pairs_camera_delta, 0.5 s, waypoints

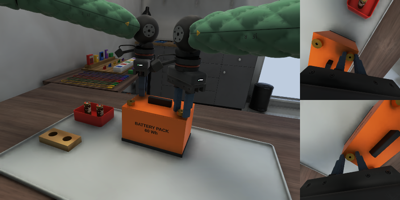R 91 29 556, -5 92 38, -48 -36 80, 33. L -25 -31 692, -5 92 38, 18 -37 91, 24. Camera 389, 5 -92 -38

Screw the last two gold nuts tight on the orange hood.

R: position x=+0 y=+1 z=+0 rotation rx=-1.5 ry=+25.0 rz=+10.5 grip=-19 | L: position x=+0 y=+1 z=+1 rotation rx=-2.9 ry=+53.0 rz=+21.9 grip=-9
